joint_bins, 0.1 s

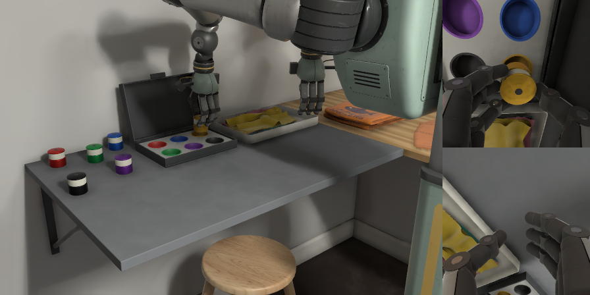R joints 114 24 -112 128 -72 5 42, 417 -106 115, 9 -6 -99, -85 51 -11, 24, tips 0 -21 145, 23 20 147, 0 20 147, -23 19 147. L joints 102 18 -115 79 -67 10 -28, 634 112 71, 11 -1 -99, 99 -1 11, 40, tips 0 30 145, 23 -19 147, 0 -27 146, -23 -8 147. Torso joints 688. Base. Camera -461 869 479, 75 -56 -35, -61 -79 -1

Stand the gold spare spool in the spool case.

128 128 128 128 128 128 128 49 128 128 128 128 128 128 128 128 128 128 128 128 127 128 128 127 129 128 127 50 128 128 128 128 128 128 128 128 128 128 128 128 128 128 128 128
